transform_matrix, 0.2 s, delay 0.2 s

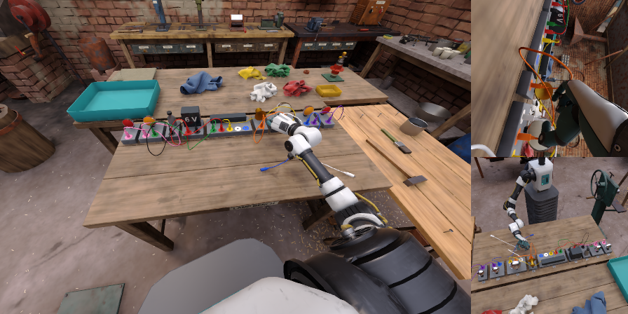R 593 -493 890, 73 -51 -45, 63 75 18, 28, tips 16 17 106, 16 77 107, 6 44 74, -10 40 66, -21 39 59. Base. Camera 99 -37 1390, 57 -27 -78, -39 -92 3
matrix: -0.252 0.633 0.732 0.593 0.419 0.753 -0.507 -0.493 -0.872 0.178 -0.455 0.890; gripper: 0.028; thumb: 0.016 0.017 0.106; index: 0.016 0.077 0.107; middle: 0.006 0.044 0.074; ring: -0.010 0.040 0.066; little: -0.021 0.039 0.059
base: 0.000 0.000 0.000

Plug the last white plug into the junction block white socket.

matrix: -0.270 0.685 0.677 0.573 0.521 0.695 -0.495 -0.488 -0.810 0.219 -0.544 0.912; thumb: 0.015 0.017 0.107; index: 0.016 0.078 0.107; ring: -0.010 0.041 0.066
